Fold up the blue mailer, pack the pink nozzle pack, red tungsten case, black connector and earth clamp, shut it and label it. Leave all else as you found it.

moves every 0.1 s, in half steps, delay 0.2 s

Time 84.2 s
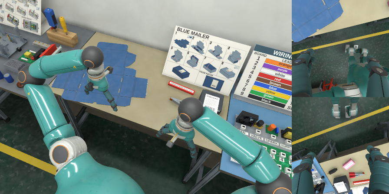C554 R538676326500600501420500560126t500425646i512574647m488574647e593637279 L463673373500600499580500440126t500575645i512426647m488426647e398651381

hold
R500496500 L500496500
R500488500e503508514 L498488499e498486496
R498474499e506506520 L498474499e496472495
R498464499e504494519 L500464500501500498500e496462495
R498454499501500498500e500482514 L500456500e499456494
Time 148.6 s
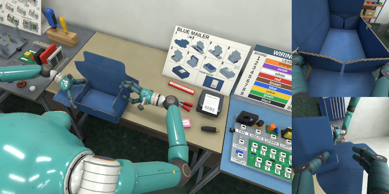C554 R482690396407509536492400506058t500463645i512538647m488539647e538690300 L430725417584547472468500405126t500594631i512418640m488420642e324671392

Rt500498500
R499502502 Lt500480511i500514506m500516506
R502506501t500504500i500496500m500496500 Lt500481511i500513506m500515506
R506528499499498502500i500495500m500495500 Lt500484510i500511505m500513505
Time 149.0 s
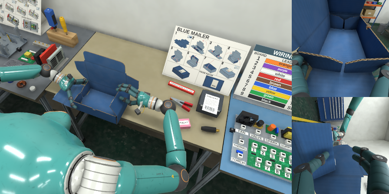C554 R481690395407507536493400502058t500463645i512538647m488538647e538692299 L430725416583547471468500405126t500594631i512418640m488420642e324671393

R512550496t500504501i500495500m500495500 Lt500485509i500510505m500512505
R516554498499498502500t500499501i500499500m500499500 Lt500486509i500509505m500511505
R517546504t500502500i500496499m500495499 Li500508504m500510504
R521540504498498499500t500495501i500497500m500497500 Lt500487508m500510504
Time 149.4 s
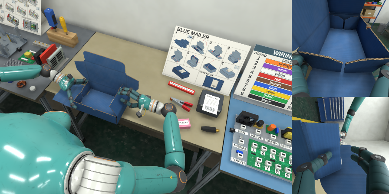C554 R483698394406506535495400502044t500473644i512534647m488534647e535694299 L430725416583547471468500405126t500595631i512417640m488419642e324671393

R524536504497500493500t500493502i500497500m500497500 Lm500510504
R516534508492500483500t500490502
R508528510490500472500t500498501i500496500m500497500 Lt500488508
R502518508487500468500t500505499i500498499m500497499e531460511
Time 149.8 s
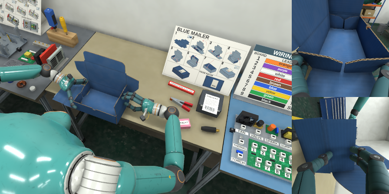C554 R487706396407515534486401505046t500467646i512531646m488531647e535694300 L430726416583547471467500405126t500595631i512417640m488419642e324671393

R497508505487500468500t500512498i500494499m500493499e532456509
R494504506489500469500t500516496i500491498m500489498e527458513
R490504505488500471500t500514496i500490498m500489498
R490506505486500470500t500494502i500502501m500502501
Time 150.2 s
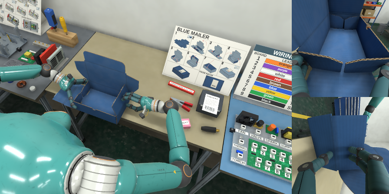C554 R486708396413536533466407512031t500478644i512525645m488526646e541686302 L430726417583547471467500405126t500595631i512417640m488419642e324671393

R492506505487498468500t500489503m500506502
R491506506489498469500i500507502m500509503
R488506507488500471500t500496501 Li500508504m500509504
R487508506488500471500
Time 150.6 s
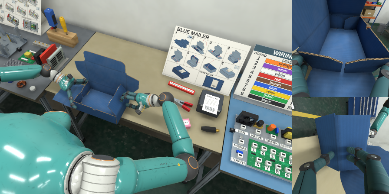C554 R485709397423557529446418520034t500473645i512525646m488524646e545677307 L430726417583547471467500405126t500595631i512417640m488419642e324671393

R487508506488500471500i500502501m500505502
R487510506488498471500i500500501m500505502
R487510506488498471500i500499500
R488512504486498470500
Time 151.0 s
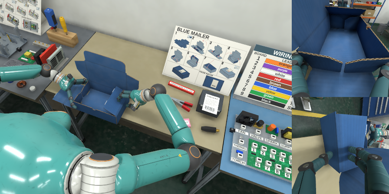C554 R483711398438575523430434526038t500472646i512528647m488528647e546671314 L430726417583547471467500405126t500595631i512416640m488419642e324671393

R488514504487500468500m500499500
R488516504487500468500m500497499
R490518505489500469500t500501500m500496499 L504510498
R493520503490500472500t500504499i500497500m500495498 L501508498
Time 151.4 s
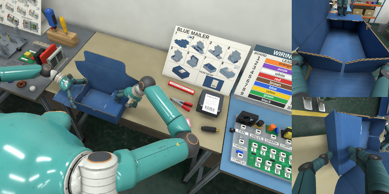C554 R481713398456588517417453531039t500472646i512527646m488529648e544666324 L430726416583547471467500405126t500595631i512416640m488419642e324671393

R496520502489500476500t500506498i500495499m500494498e482484539 L498506499
R499518502491500477500t500499500i500499500m500498500
R497518501491500477500t500499501m500500501 L500506500
R497522501491500480500t500502500i500499500m500499500
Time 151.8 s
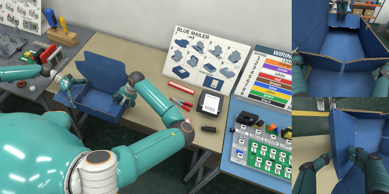C554 R480716399473596511410471533032t500476644i512525646m488525646e540662332 L430725416583547471467499406126t500595631i512416639m488419642e324671393

R500526500490500482500t500505499i500497500m500497500 Lt500491505i500507503m500507503
R500526500490498482500m500496499 L500504500t500497502i500502501m500502501
R498524499492498483500t500499501i500501501m500500501 Lt500501500i500499500m500499500
R498522499494500484500t500503500i500498500m500497500 Lt500503498i500498499m500498499
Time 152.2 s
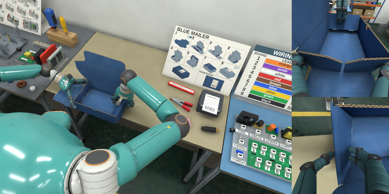C554 R480720399486599505407485534030t500478644i512525646m488524646e536662338 L430725416583547471467499406126t500595631i512415639m488418641e324671393

R500522500494500484500t500504499i500497499 Lt500502498i500498499m500498499
R500522500494500487500t500507498i500494499m500494499 Li500499499m500499499
R501520498497500486500t500507498i500494499m500494499
R502512497508500491500t500507498m500494498
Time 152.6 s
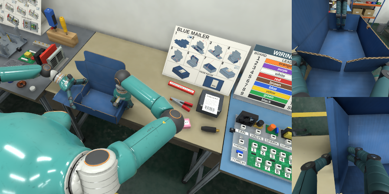C554 R480724399497600501406497535026t500480644i512523645m488523646e532662342 L430726416583547471467500406126t500599628i512412637m488415640e324672393

R504504493520500494500t500507498i500495499m500494498
R505500492527500496500t500508498i500495499m500494499 Li500501500
R507500493527498496500i500494499m500494499
R504500493526498493500t500507499i500493499m500493499
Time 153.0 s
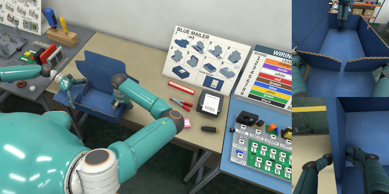C554 R482725398503599516406498535015t500486643i512519645m488518645e534663339 L430726416583547471467500406126t500599628i512412637m488415640e324672393

R502500494525500487500t500508498i500492498m500492498
R502500494524502485500t500509497i500491498m500492498
R500500496523502486500t500511496i500490498m500491498
R499502497514500493500i500491498
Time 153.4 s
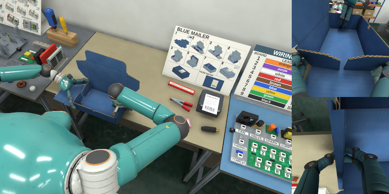C554 R482725397511594532406499534011t500487644i512516645m488515645e537664335 L430726416583547471467500406126t500599628i512413637m488415639e324672393

Rt500511496m500492497 Lt500499501
Ri500493498m500493497 Lm500501500
Rt500510496m500493497
hold
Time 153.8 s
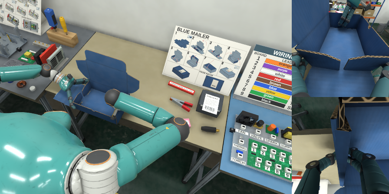C554 R483725397514591538406500534005t500490644i512512645m488512645e537665334 L430726416583547470467500406126t500599628i512413637m488415639e324672393

R500500500i500493498
hold
Rt500510496
Lt500498501
hold
L499500497
R499500497
Lt500499501m500502501
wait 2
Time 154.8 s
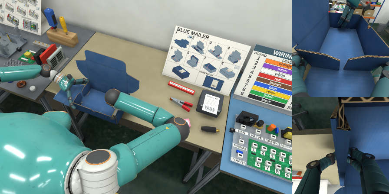C554 R483725397514591538406500534005t500490644i512512645m488512645e537665334 L430726416583547471467500406126t500598628i512413637m488415639e323672392

R502502511512500493500 L504500505500498500500
R506502520525498487500 L505500510500494500500
R508504529528496487500t500511495m500492497 L506500516500492500500
R510502535528494487500 L507500519500490500500
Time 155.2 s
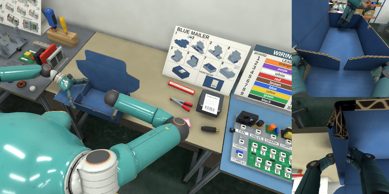C554 R484725400519586548406502534005t500490644i512512645m488512645e537666334 L430726418584547473469500405126t500598628i512413637m488415639e324672393

R512502536529494485500 L509500520500488500500
R512502536528494487500 L509500520500490500500i500500501
R510502533517492492500 L508500517500492500500t500499501
R509500527507492497500 L506500513500492500500
